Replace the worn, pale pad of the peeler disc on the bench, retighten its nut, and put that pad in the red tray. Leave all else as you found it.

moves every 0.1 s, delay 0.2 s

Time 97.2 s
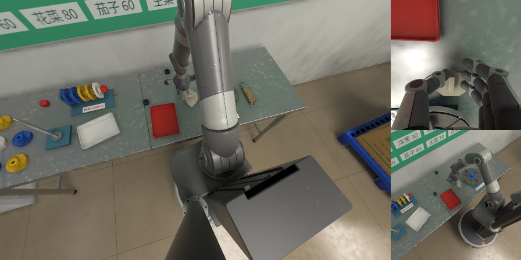C567 R476690399499600503481497598024t500476676i530523678m500523678r470523678e500542343

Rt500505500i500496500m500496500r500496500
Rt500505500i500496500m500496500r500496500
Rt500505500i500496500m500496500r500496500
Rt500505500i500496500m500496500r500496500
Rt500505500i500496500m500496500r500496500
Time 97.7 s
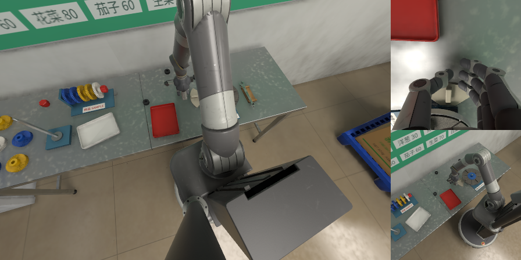C567 R476692399499600503481497598010t500483676i530517678m500517678r470517678e499543344

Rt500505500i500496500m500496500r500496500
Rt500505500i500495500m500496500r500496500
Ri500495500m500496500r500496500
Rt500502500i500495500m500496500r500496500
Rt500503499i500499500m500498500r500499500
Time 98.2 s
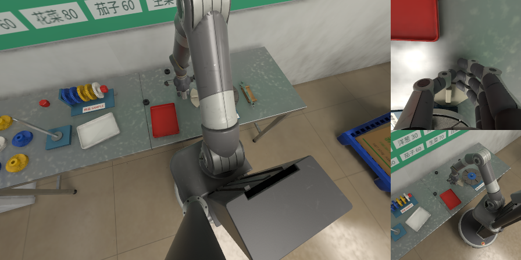C567 R476692399499600503481497598000t500490676i530511678m500511678r470511678e499543344

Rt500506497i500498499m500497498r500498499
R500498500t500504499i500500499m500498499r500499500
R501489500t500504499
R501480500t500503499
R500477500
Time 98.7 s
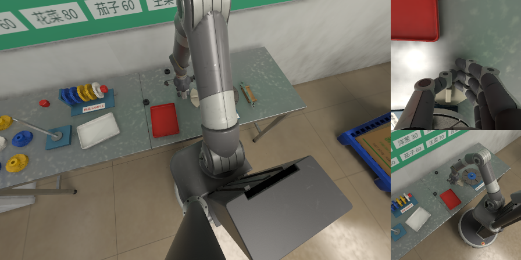C567 R476691399499600503481497598000t500491676i530507677m500511678r470508678e499542344

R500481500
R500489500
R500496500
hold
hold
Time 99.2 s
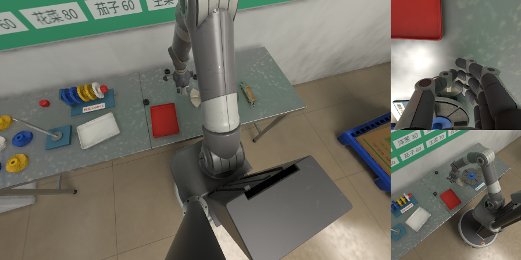C567 R476682399499600503481496598000t500492676i530508677m500512679r470508678e501537338

R510496500t500500499i500502501m500498499r500502500
R521491500500501500500t500491500i500509501m500506499r500510500
R531487501500502500500t500481500i500518501m500512499r500517500
R535485501500502500500t500479500i500519500m500516500r500518500
R531488501500502500500
R521491500
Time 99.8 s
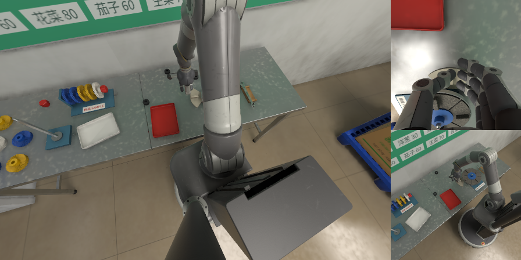C567 R484679399499600504482496598007t500485676i530515678m500516678r470516678e505535336

R510496500
hold
hold
hold
R500509500t500505500i500496500m500495500r500496500
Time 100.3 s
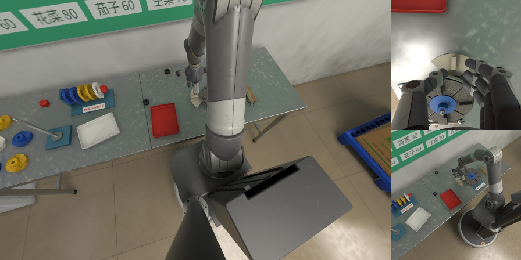C567 R494675399499600504484496599035t500469676i530529678m500528678r470528678e510532333

R501519499
R501523499m500495500r500496500
R500522499t500504500i500496500m500495500r500496500
R500522498t500504500i500496500m500495500r500496500
R501521499t500504500i500496500m500495500r500496500
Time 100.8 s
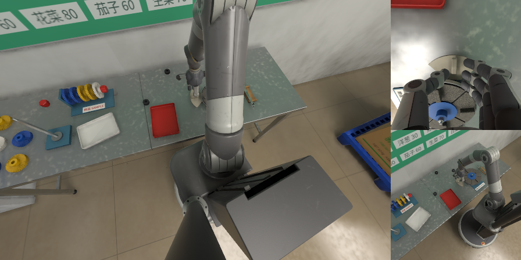C567 R494683399499600503484497599026t500474676i530525678m500523678r470524678e510535337

R501517499t500504500i500496500m500495500r500496500
R500512500t500504500i500496500m500495500r500496500
R500506500t500504500i500496500m500495500r500496500
R500502500t500504500i500496500m500495500r500496500
Rt500499500i500496500m500500499r500496500
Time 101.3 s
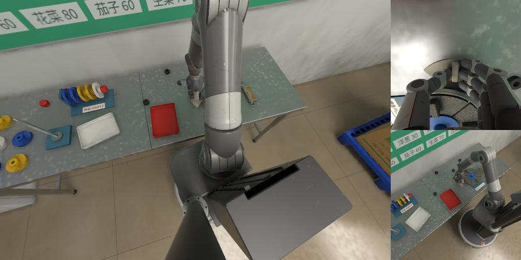C567 R494692399499600503484497599014t500479676i530519678m500516678r470519678e508540343

Ri500496500m500500499r500496500
R500501500i500496500r500496500
Ri500496500r500495500
Rt500501500i500501500r500500499
Rt500512496i500496498m500494498r500495498
Rt500524490i500490496m500488496r500490496
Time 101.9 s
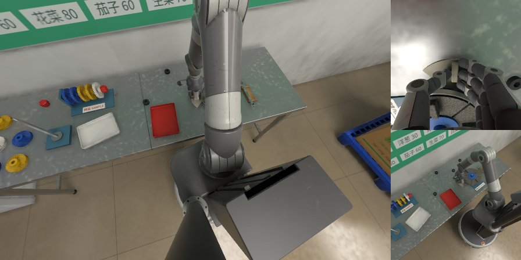C567 R494692399499600504484496599015t500478676i530513678m500516678r470513678e508540344

Rt500530485i500485494m500484494r500485494
Ri500485494
R500498500t500528485m500484493r500485493
R500489500t500528486i500485494
R500479500
R500475500
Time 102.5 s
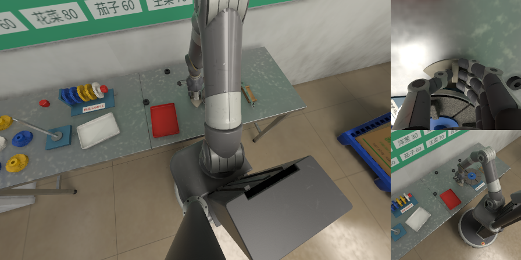C567 R494692399499600504484496599010t500482675i530513677m500514678r470512678e508540344

R500478500
R500487501
R500494500m500480492r500492497
R500501500t500516492i500494498m500486495r500496500
Rt500491506i500508506m500501502r500510507
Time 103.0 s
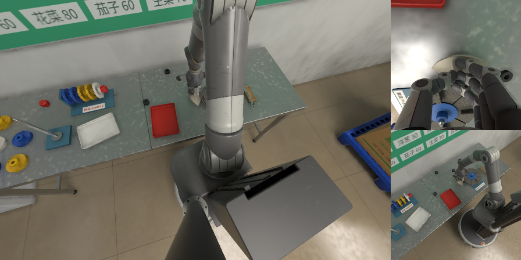C567 R494682399499600504484496599000t500494670i530502673m500511676r470500672e510535337

Rt500493506i500508507m500498502r500509507
Rt500495505r500508505
Rt500500503i500503502m500495500
R498500502500499500500t500492501i500510500m500504500r500510500
R494498506500496500500t500484500i500518499m500512499r500518500
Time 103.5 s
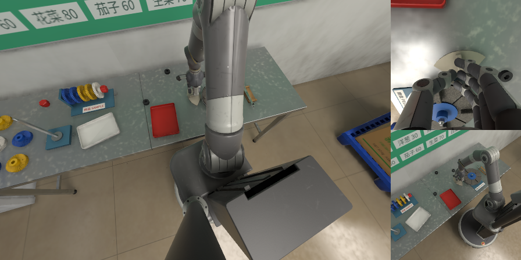C567 R494682399499600504484496599000t500490675i530506678m500512678r470506678e509535337

R490497510500493500500t500480500i500518500m500517500r500519500
R490497511500493500500t500485500i500515500m500514500r500515500
R492498509500494500500
R495499504
hold
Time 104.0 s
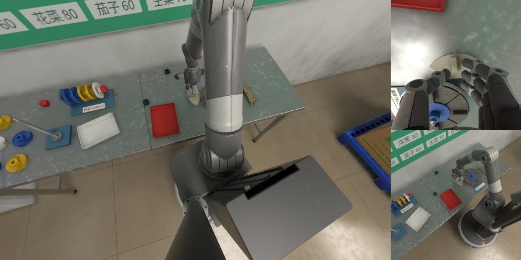C567 R491681403499600503476496597029t500473676i530524678m500525678r470524678e509537339

R500500500
hold
R501500499500498500500
R502500495500493500500
R503500493500490500500
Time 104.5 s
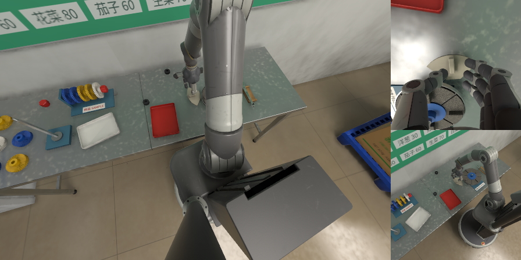C567 R490681404499600503473496596035t500470676i530528678m500528678r470528678e509537339

R502500495500493500500
hold
hold
hold
R500508500t500506500i500495500m500495500r500496500
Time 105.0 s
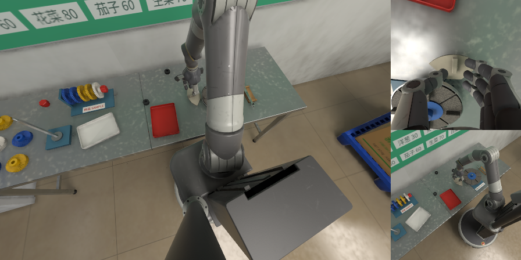C567 R490681402499600503462496593035t500470676i530528678m500528678r470528678e510536339

R500516500
R500520500m500495500r500496500
R500518500t500506500i500495500m500494500r500496500
R499515500t500505500i500496500m500495500r500496500
R499511500t500505500i500496500m500494500r500496500
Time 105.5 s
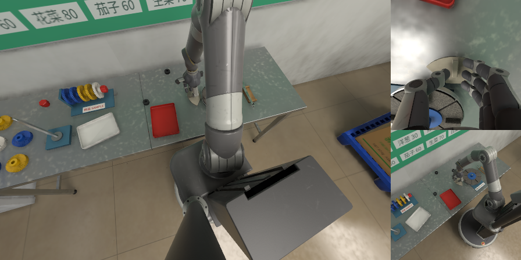C567 R490688401499600503463497593025t500475676i530523678m500523678r470524678e509539342

R500507500t500505500i500495500m500494500r500496500
Rt500501500m500494500r500496500
Ri500495500m500494499r500496500
Ri500495500m500499499r500496500
Ri500495500r500496500
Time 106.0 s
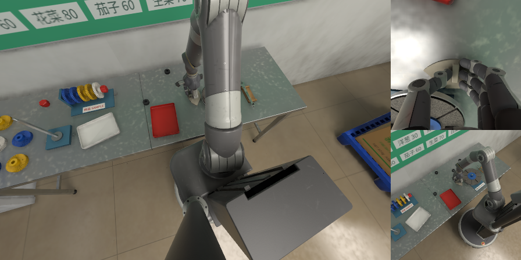C567 R490692402499600503463497593013t500480676i530518678m500517679r470519678e508542345

Ri500495500r500496500
Ri500500499r500496500
Ri500501500r500499500
Rt500513495i500494498m500495498r500496498
Rt500523490i500488496m500489496r500490496
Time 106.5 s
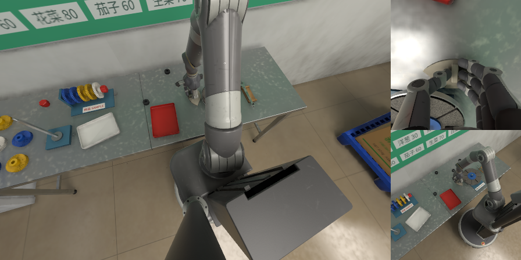C567 R490692402499600503463496593014t500478676i530513678m500516678r470514678e509542345

Rt500523490i500487495m500489496r500490496
R500498500m500489496r500490496
R500489500
R500479500r500489496
R500476500t500523489i500486494m500487495r500488495
R500479499t500525488r500487495
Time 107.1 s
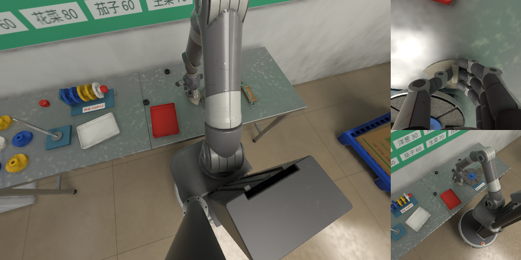C567 R490691401498600503463496593010t500481676i530512678m500515677r470514678e509541344

R500487500t500528486i500485494m500485494r500486494
Rt500529485i500485494m500484494r500486494
Ri500484494m500483493
hold
R499498499
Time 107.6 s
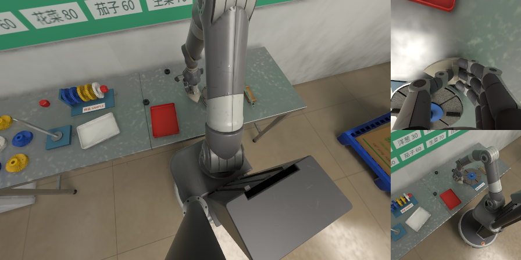C567 R490682402498600503463496593009t500483675i530511677m500515678r470511677e510537339

R496493495
R490489489500501499500
R478490478500503499500
R468494468500504500500t500526487i500483492m500482492
R463497462500504500500
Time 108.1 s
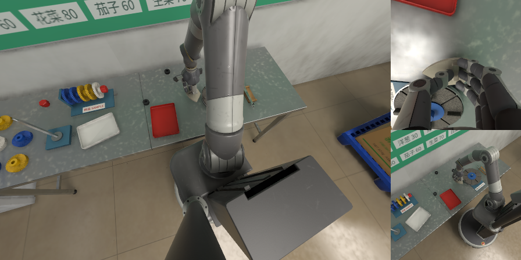C567 R488680399499600503463497593008t500484674i530512678m500515678r470511677e509535336

R462498460500504500500
R461499460499505500500
R461500460499505500500
R460500460500504500500
R460500460500504500500
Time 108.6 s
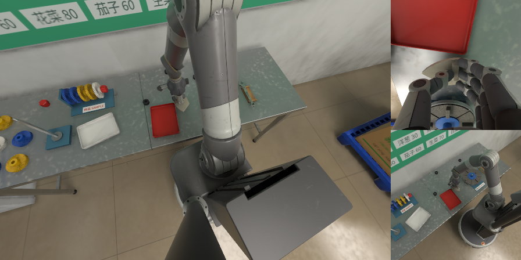C567 R468678379499600504471496596008t500484674i530512678m500515678r470511677e499530326

R463501462499504500500
R468504467
R477506476500501501500
R485506485
R493503493
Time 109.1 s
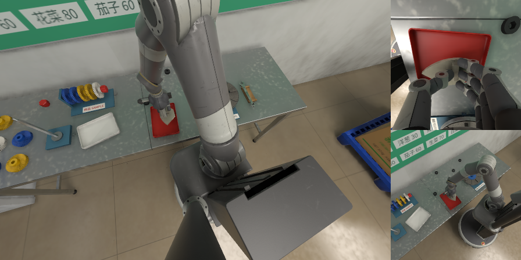C567 R448680359500600503478497597008t500484674i530512678m500515678r470511677e488529317

R498500498
Rt500525488i500482492m500481492
hold
R500501501
R500509502500501500500
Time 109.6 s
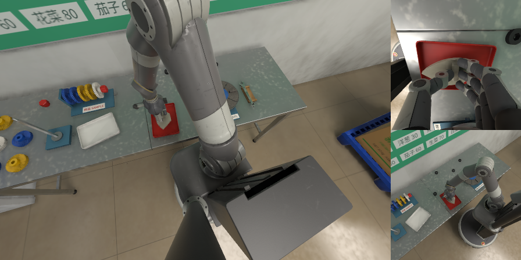C567 R443681354499600504478496598008t500484674i530512678m500515678r470511677e485530316

R499516504
R499518503
R500516501
R501512499
R501510499t500521488i500490495m500490496r500491496
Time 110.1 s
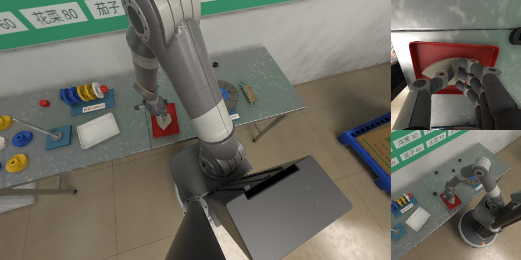C567 R443687355499600503479497598008t500483675i530511678m500514678r470510677e481533320

Rr500490496
Ri500501501
R501509500t500520489
hold
R501510500t500519489m500489496r500490496
R501509500t500509495i500510503m500498499r500499499
R501506500t500488502i500527506m500513502r500514502
R501495500t500474504i500533506m500519502r500519502
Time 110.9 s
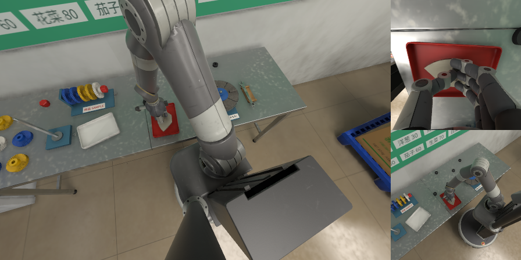C566 R443689356499600504479496598000t500491672i530496672m500510676r470508676e479534322

R501479500t500471505m500519503r500528503
R501458499t500476503i500519501m500517501r500519501
R502444497t500488501
R505442495t500496500r500503500
R508446493t500499500
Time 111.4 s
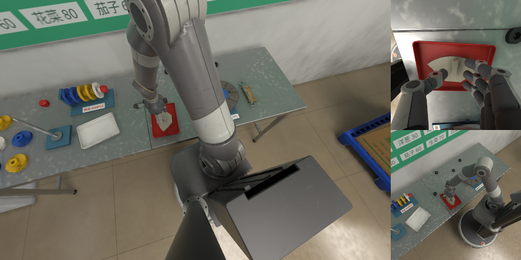C567 R443680355499600504479496598040t500466676i530530678m500529678r470532678e486529316

R507458492
R505473494
R503487497
hold
hold
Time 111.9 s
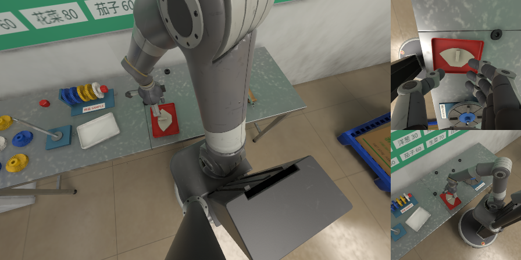C567 R446655352499600504479496598050t500462676i530536678m500536678r470536678e501520299

hold
hold
hold
hold
hold
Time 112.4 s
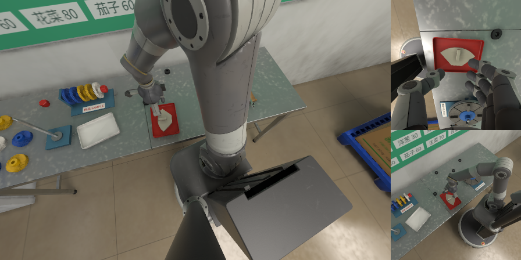C567 R447654352499600504479496598050t500462676i530536678m500536678r470536678e501520298

hold
hold
hold
hold
hold
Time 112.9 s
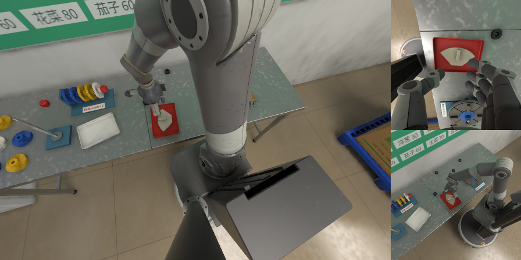C567 R447654352499600504479496598050t500462676i530536678m500536678r470536678e501520298

done
